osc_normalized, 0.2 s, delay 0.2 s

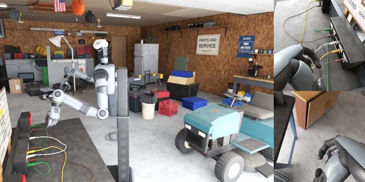R 471 -256 1126, -41 21 -88, 90 -1 -43, 11, tips 17 27 107, 26 65 109, 6 44 75, -13 40 67. L 424 460 1056, 57 -7 -82, 47 -80 39, 11, tips 17 -27 108, 26 -66 109, 6 -44 75, -13 -40 66. Base. Camera -84 1728 1597, -9 -97 -24, -100 9 1

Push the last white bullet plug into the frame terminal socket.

[0.000, 0.000, 0.000, 0.000, 0.000, 0.000, 0.78, 0.000, 0.000, 0.000, 0.000, 0.000, 0.000, 0.000, 0.000, 0.000, 0.000, 0.000, 0.000, -0.166, 0.131, 0.061, 0.008, 0.019, 0.062, 0.77, 0.000, 0.000, 0.000, 0.000, 0.000, 0.000, 0.000, 0.000, 0.000, 0.000, 0.000, 0.000, 0.000, 0.000, 0.000]
